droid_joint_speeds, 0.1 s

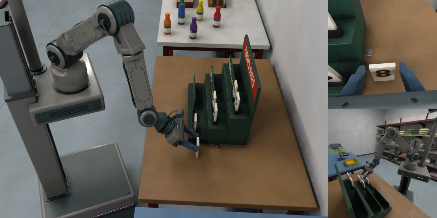R joints 54 46 -7 116 130 43 22, 445 -457 68, 74 -31 -60, -39 -92 0, 59. Torso joints 533. Base. Camera 38 -1204 1017, 26 69 -68, 94 -35 0

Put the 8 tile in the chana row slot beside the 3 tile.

[-0.04, 0.14, 0.01, -0.11, 0.09, 0.00, -0.04, 0.46, 0.000, 0.000, 0.000, 0.00]
